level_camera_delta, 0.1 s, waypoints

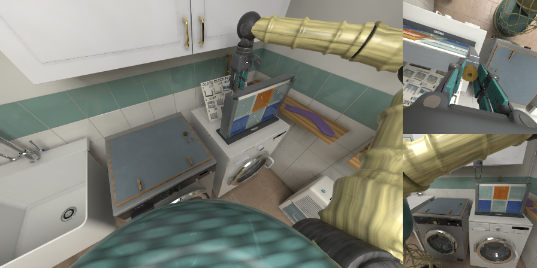R 175 337 621, 0 100 0, -87 0 -50, 28. Base. Head -8 48. Camera 1589, 0 75 67, 100 0 0

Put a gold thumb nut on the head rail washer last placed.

R497501501500500500491 B500500500 E500500
